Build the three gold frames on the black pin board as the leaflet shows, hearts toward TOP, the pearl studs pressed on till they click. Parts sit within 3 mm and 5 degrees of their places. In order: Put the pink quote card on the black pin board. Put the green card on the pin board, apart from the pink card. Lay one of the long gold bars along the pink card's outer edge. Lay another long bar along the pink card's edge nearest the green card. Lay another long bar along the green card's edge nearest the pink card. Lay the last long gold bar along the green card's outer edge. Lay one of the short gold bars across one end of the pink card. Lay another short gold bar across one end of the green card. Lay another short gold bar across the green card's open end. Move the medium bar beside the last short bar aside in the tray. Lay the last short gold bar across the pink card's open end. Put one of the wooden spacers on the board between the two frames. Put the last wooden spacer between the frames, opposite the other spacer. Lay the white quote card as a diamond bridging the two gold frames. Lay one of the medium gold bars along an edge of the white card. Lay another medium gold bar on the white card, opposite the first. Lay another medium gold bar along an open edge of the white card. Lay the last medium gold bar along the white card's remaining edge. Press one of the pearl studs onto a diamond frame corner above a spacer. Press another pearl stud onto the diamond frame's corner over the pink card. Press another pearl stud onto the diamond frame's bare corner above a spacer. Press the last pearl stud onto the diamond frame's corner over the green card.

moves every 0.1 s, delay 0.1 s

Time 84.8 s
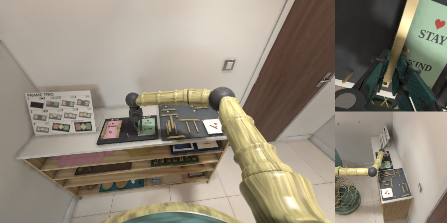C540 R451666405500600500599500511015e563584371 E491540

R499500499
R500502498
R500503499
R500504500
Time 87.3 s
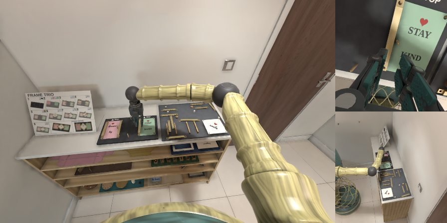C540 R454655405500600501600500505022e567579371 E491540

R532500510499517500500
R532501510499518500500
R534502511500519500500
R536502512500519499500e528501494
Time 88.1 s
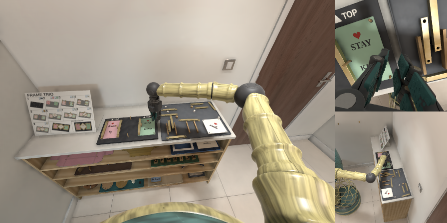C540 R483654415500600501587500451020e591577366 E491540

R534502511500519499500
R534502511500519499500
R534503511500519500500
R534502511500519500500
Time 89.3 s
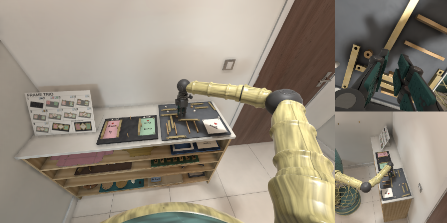C540 R529657429501600500519500402020e619578354 E491540

R520512506500511500500
R511516504500507500500
R504518501500503499500
R501515500
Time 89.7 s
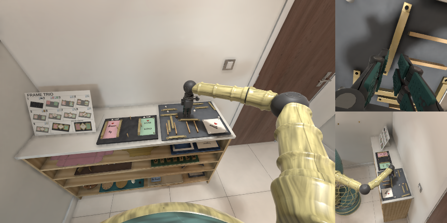C540 R538661432500600500503500400020e623580352 E491540

R500508500
hold
hold
R499500499
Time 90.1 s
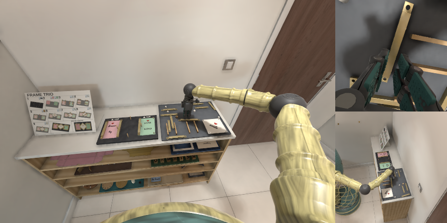C540 R539666432501600500501500400020e623581352 E491540

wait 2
R499504500
R499508500
R500512500
R500513500
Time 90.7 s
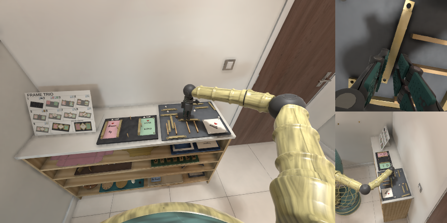C540 R539667432501600500501500400020e623582352 E491540

R499512499
R499509499
hold
R500501500
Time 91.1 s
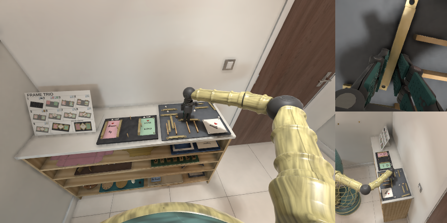C540 R539673432501600500501500400020e622584353 E491540

R500500500500500500480
hold
hold
hold
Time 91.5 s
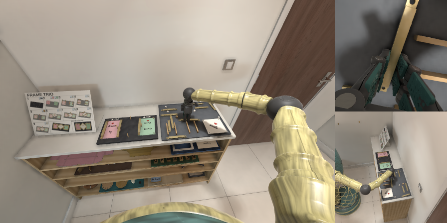C540 R539674432501600500501500400015e622584353 E491540

R499498499
R499493500
R500485500
R499472499e505492497
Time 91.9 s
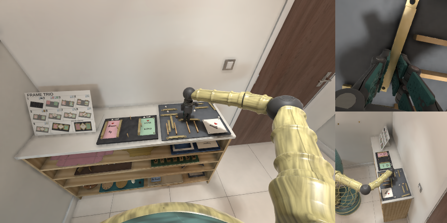C540 R539673432501600500501500400015e622584352 E491540

R497462499500498500500
R493465497500494500500
R487474495500491500500
R481484493499486500500
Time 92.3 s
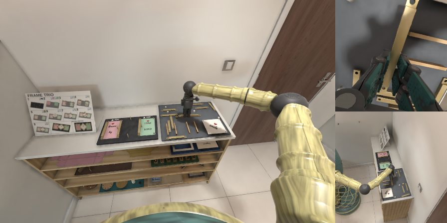C540 R538660432500600501505501400015e623579352 E491540

R477491492499483500500
R475496492500482500500
R475498491500481500500
R475499490500481500500
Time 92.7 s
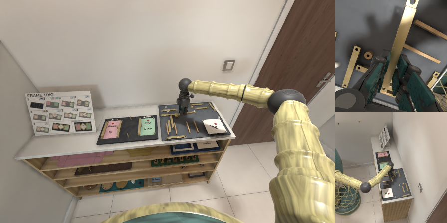C540 R528655429500600500529500404015e620577354 E491540

R475500491500481500500e487502508
R474500491500481500500e486502508
R475500491500481500500e486501508
R475499491500481500500e486500507
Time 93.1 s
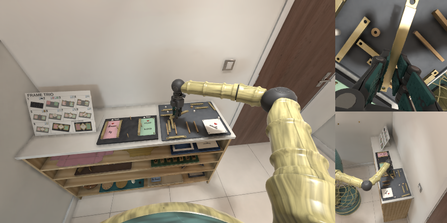C540 R517655425501600500555500417015e614577357 E491540

R475499490500481500500e487502508
R475499491500481500500
R475500491500481500500
R475501490500481500500
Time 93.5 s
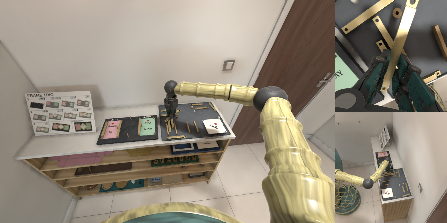C540 R506655421501600501577500436015e607577360 E491540

R474500490500481500500
R475499491500481500500
R475499491500481501500
R475500491500481501500
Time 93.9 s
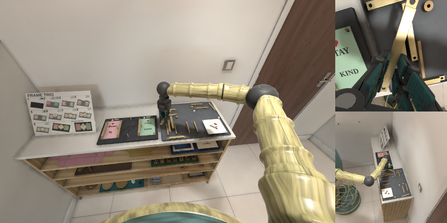C540 R495655417501600501592500462015e600577363 E491540

R475500491500481500500
R475500491500481500500e481502507
R475500491500482500500e482504506
R479503492500484500500
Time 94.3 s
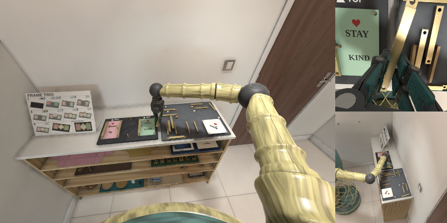C540 R484655413500600501600500490015e592577366 E491540

R483508494500487500500
R489517496500492500500
R494523497500496500500
R498521499
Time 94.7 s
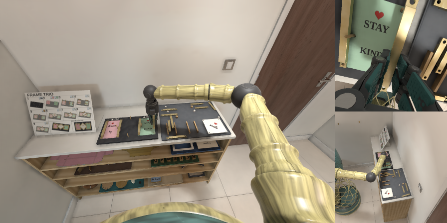C540 R477658411501600501600499510015e586578368 E491540

R499516500
R499509500
R500503500
hold
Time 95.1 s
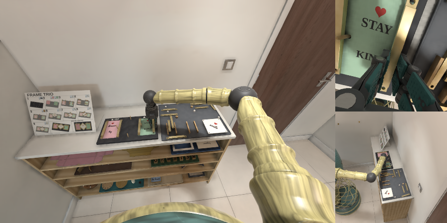C540 R476665410501600501599499511015e585582368 E491540

hold
R500501499
R500503498500499500500
R500505499
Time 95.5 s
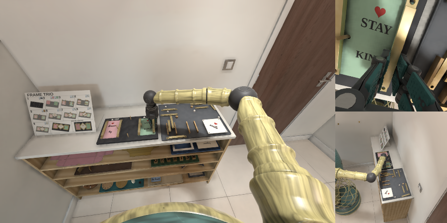C540 R476665410500600501599500511015e585582368 E491540

R500506500
R500507500
R500508500
Re501508499
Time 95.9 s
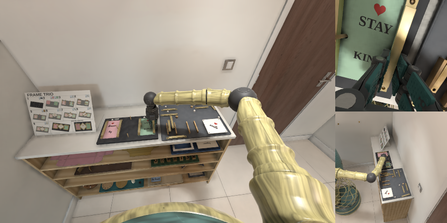C540 R476668410500600501599500512015e585583368 E491540

hold
hold
R500501499
hold
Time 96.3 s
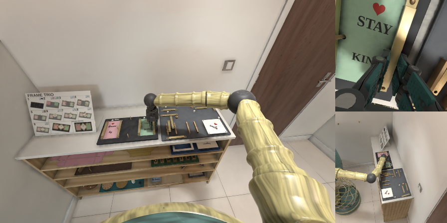C540 R476671410500600501599500511015e585586368 E491540

hold
R500500500500500500510
R500500500500500500506
hold
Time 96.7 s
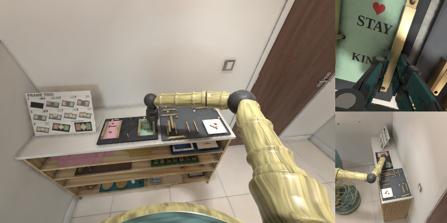C540 R477671410500600501599500511020e585586368 E491540

hold
R499496499
R499490499
R500480500
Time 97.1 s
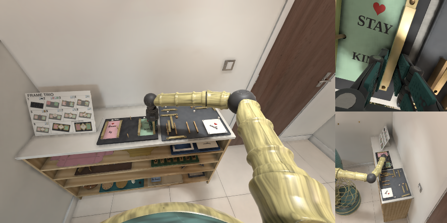C540 R476670410500600501599500512021e585586368 E491540

R501469500
R504466503500502500500
R509471506499505500500
R517482510499508500504
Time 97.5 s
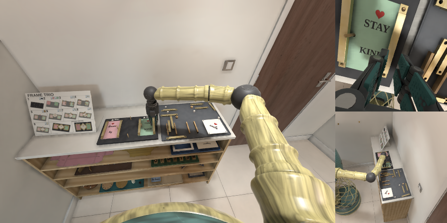C540 R477659411500600501599500510021e587579368 E491540

R526492516500512500500
R534498521500515500500
R536500523500517500500e521501494
R538501525500518499500e521503493
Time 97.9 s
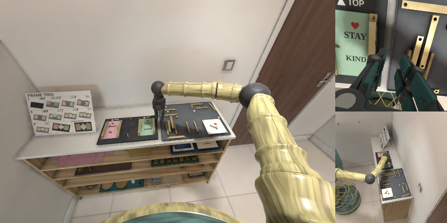C540 R490654419500600500599500490025e594576366 E491540

R540502525500518499500e521502492
R541502525500518500500e521501492
R541502524500518500500e518501493
R540503524500518499500e517501493
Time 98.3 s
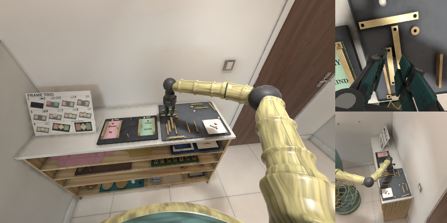C540 R508655429500600500593500463025e603577362 E491540

R539502525501519499500
R538501524501519500500
R540500525501518500500
R540502524500518500500
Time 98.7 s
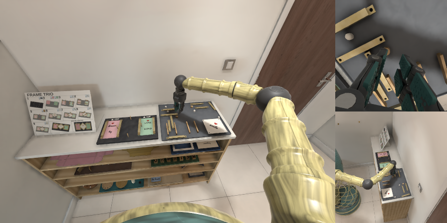C540 R526655440500600500578500438025e610577359 E491540

R539502525500518500500e508504495
R540502525500518499500e508504495
R539502524501518499500e506504497
R539502524501519499500
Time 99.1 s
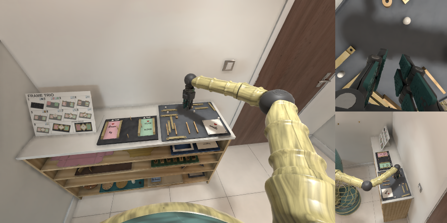C540 R544658451501600499559499419025e614580357 E491540

R540501525500519500500
R540500526501518500500
R539502524501518499500
R536503522501517499500
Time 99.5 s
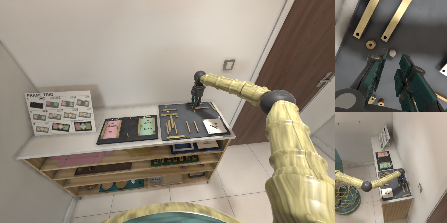C540 R562657462500600500533500406025e615580357 E491540

R532504520500515499500
R525509516500512499500
R515515510501507500500
R506519504501503500500
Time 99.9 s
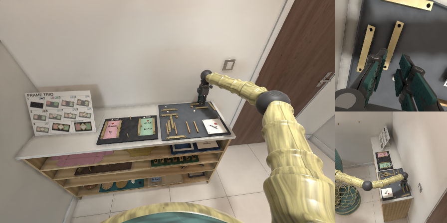C540 R574659469501600499514499401025e612581358 E491540

R501517501
R499511500
hold
R499500499
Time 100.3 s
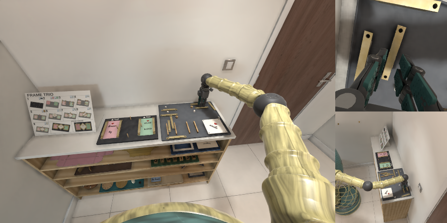C540 R576666471501600500512500401025e611585358 E491540

hold
hold
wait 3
R498499499
hold
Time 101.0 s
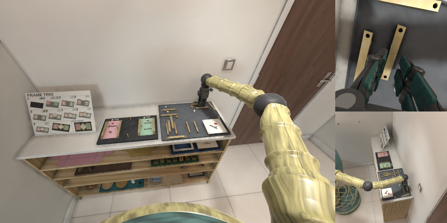C540 R576666471501600500512500401025e611585359 E491540

hold
R500500500
hold
R500504500
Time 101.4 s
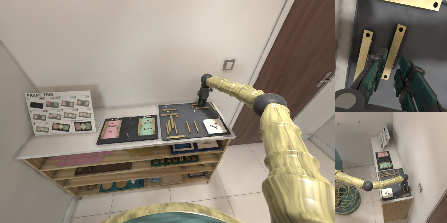C540 R576667471501600500512500401025e611585359 E491540

R500508500
R500512500
R500513500
R500511500
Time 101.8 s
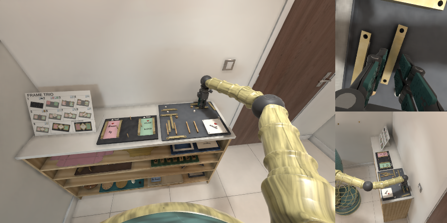C540 R576671471501600500512500401025e610587359 E491540

R500509500
hold
R499501499
R499499499500500500475
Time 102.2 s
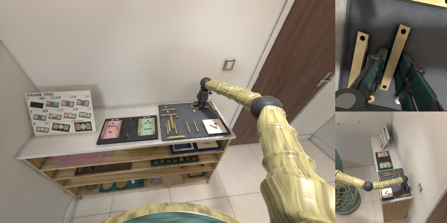C540 R576674471501600500512500401025e609589359 E491540

hold
hold
hold
R500498500
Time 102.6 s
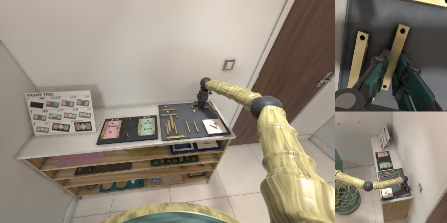C540 R576674471501600500512500401015e609589359 E491540

R500493500
R500486499
R499473499
R498463499
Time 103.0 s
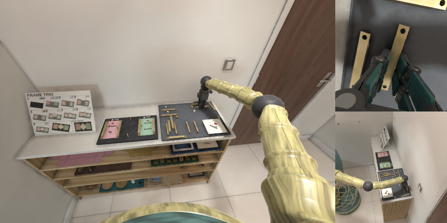C540 R576670470501600500512500401015e610587359 E491540

R492463497e506484497
R485471492500500499500e505489499
R475481488
R465490483
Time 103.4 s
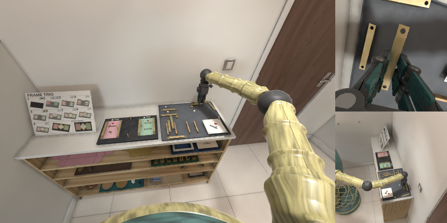C540 R571656469501600501512500401015e613580358 E491540

R457496480
R453498478
R452499477
R451500476499500500500
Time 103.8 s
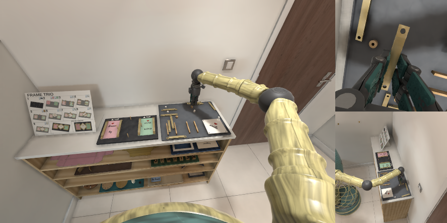C540 R553654460502600501512501401015e613578358 E491540

R451500476
R451500477e488501506
R451499477500500500500e486502507
R452500477e482501508
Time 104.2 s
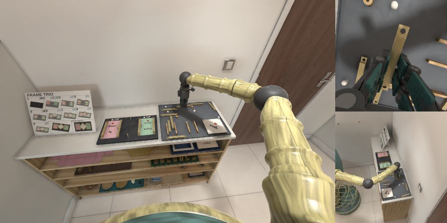C540 R531654450502600500512500401015e608576360 E491540

R451499477500500500500e481499508
R451500476e480499508
R451500476500500500500e478499508
R452499477e475500509
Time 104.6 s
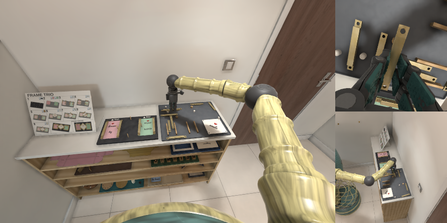C540 R510655440502600501511500401015e600577363 E491540

R451499477500500499500e473501509
R451499477
R451500477
R452500477
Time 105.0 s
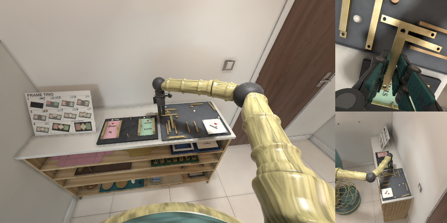C540 R488654430504600501511500401015e588576367 E491540

R452500477
R451499477
R450499476e463503506
R451500476e464504504
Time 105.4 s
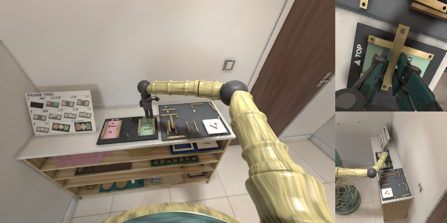C540 R466654420504600501511500401015e574576370 E491540

R452500476500500500500e463502503
R452500477e460502502
R451500477e458501501
R452500477e458501500
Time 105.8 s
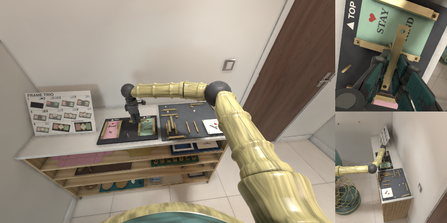C540 R448654411504600501511500401015e557577372 E491540

R452500476500500499500
R452499476
R451499477
R452500477
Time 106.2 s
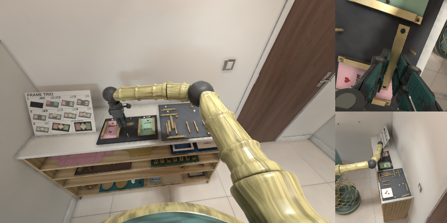C540 R426654401505600500511500401015e537577371 E491540

R455500478e459506491
R459501480e462508491
R470507485
R480512490
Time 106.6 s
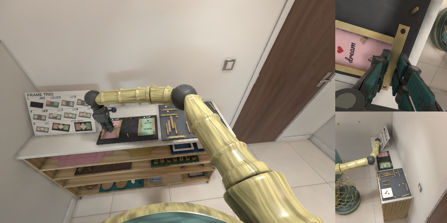C540 R405654391505600500511500401015e519578367 E491540

R489518495
R495525497
R499523499
R500516500
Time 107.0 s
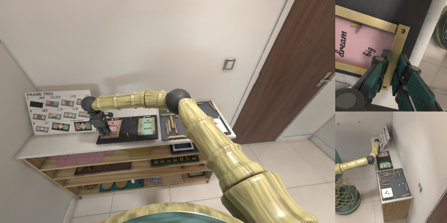C540 R400663389505600500511500401015e513583365 E491540

R501507500
R501502500
hold
hold
hold
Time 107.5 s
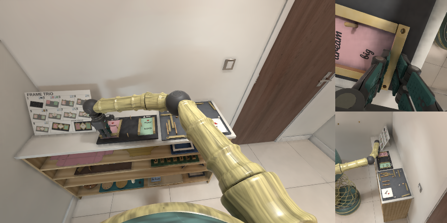C540 R401666389505600501511500401015e513585365 E491540

hold
R501500500
hold
R501500500
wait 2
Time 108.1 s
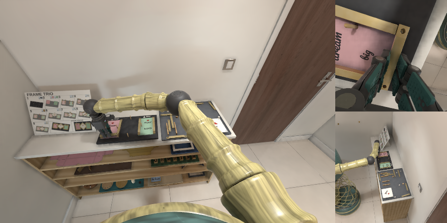C540 R401666389505600501511500401015e513585365 E491540

hold
R500501499
R499503499
R499504500501500499500
R499504500
R499503500500500500500
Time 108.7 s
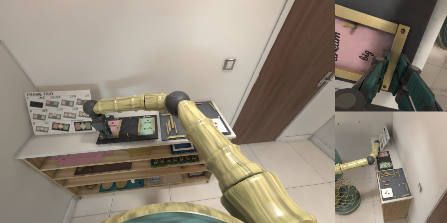C540 R401667389506600501511501401015e512585364 E491540

R499501500
R499501500500500502500
R500502499500500503500
R501503499499500503500
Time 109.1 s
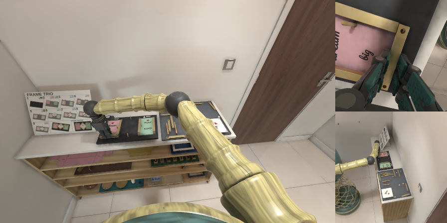C540 R400668389504600501511501401015e512586364 E491540

R501504500499500503500
hold
hold
hold
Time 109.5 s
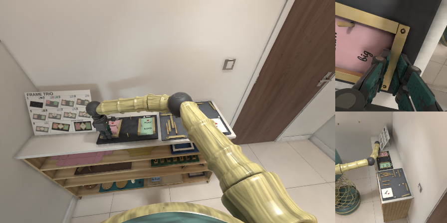C540 R401669389500600500511500401015e515588365 E491540

R500500500500500500510
hold
hold
hold
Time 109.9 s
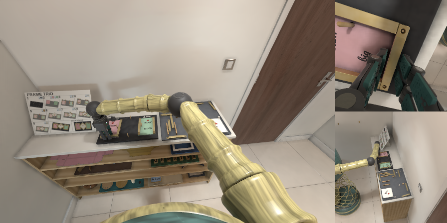C540 R401669389500600500511500401025e515588365 E491540

R500496499
R500490499
R501479500
R501468500
R504465502
